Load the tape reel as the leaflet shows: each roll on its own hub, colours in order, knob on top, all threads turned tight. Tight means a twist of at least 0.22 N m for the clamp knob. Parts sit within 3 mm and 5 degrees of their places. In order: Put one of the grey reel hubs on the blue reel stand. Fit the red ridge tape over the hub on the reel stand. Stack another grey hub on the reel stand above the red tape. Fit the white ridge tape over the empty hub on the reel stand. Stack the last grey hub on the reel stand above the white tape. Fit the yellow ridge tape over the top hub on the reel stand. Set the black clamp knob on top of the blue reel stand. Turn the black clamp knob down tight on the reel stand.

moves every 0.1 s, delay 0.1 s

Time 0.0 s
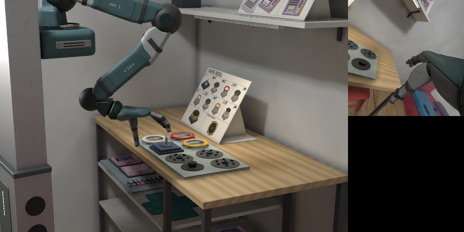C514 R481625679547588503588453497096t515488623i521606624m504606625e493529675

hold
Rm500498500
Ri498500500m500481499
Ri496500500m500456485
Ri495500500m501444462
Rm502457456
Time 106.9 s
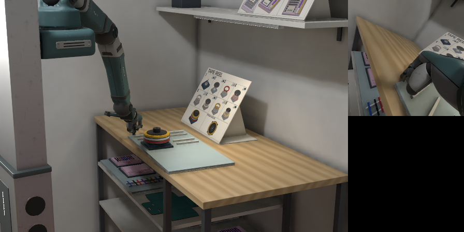C514 R455667827497595532546473585000t521544580i518546624m506544574e434546748

R505500493500501500500
R506500492500501500500
R507500491500502500500
R508500488
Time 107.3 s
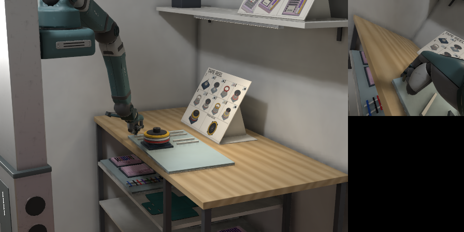C514 R457667825498595532547472584000t521544580i517551625m506544574e436544748

R511500484499502500500
R514501481499503500500i500496499
R514501480500504501500i500495499
R513501481i500494498
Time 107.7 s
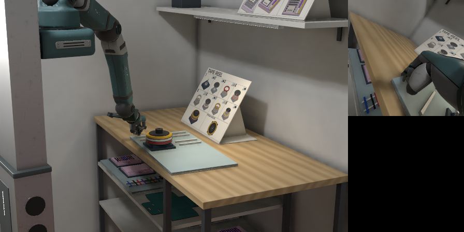C514 R461667819499595532550472582000t521544580i517555626m506544574e439543748

R511501482499503500500i501493498
R511501483499503500500i501492498
R511500483i501491497
R510501484500502500500i501490497
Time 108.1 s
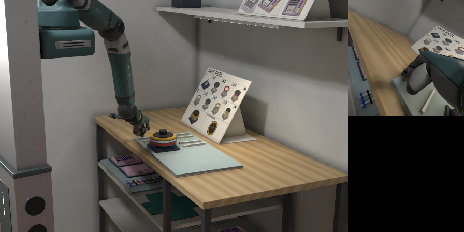C514 R464666815500595532553472581000t521544580i517554626m506544574e441541748

R508501486500502500500i501488496
R506501488
R504501492499501501500i501490496
hold
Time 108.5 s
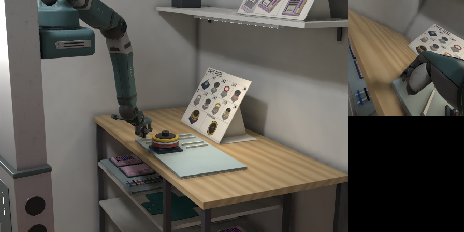C514 R467667812501595532554472579000t521544580i517548625m506544574e443541747

hold
R501500495500500500500i501492497
Ri501492497
hold
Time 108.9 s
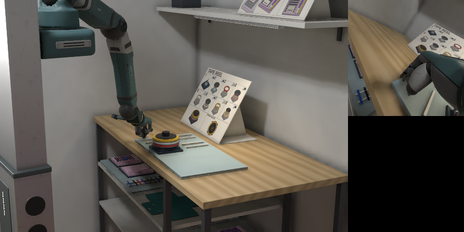C514 R467666812501595532555472579000t521544580i517547624m506544574e443540747

R500497498i501493497
R498491502499499500500
R497480503
R497470503i500498499
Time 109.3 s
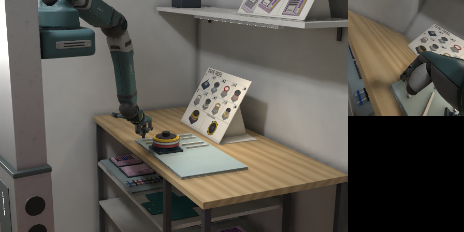C514 R466662812501595532554473580000t521543580i518543623m506544574e444536749

R498467503501502503500i499504501
R499468501503506508500i499505502
R500471498505510511500i499505502
R499475496505511513500i500502501
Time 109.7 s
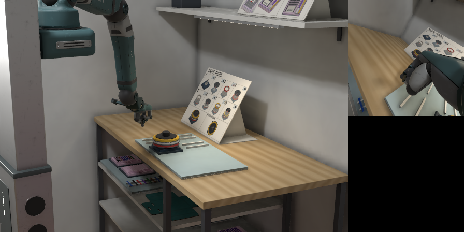C514 R466650813496594535560475575000t521544580i518545624m506544574e444525751

R497479495505511513500i500501500
R497481495505511513500
R496483492505511513500
R495484490505511514500
